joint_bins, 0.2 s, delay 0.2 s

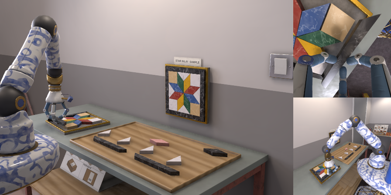R joints -23 37 27 102 -17 48 -117, 383 321 47, -8 1 -100, -99 10 8, 24, tips 0 -22 132, 15 11 130, -15 11 131. Torso joints 538. Base. Camera -325 -1110 491, 67 71 -22, 73 -69 -2

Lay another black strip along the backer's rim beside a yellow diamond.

133 132 131 124 133 131 123 16 128 128 128 128 128 128 128 128 128 128 128 128 128
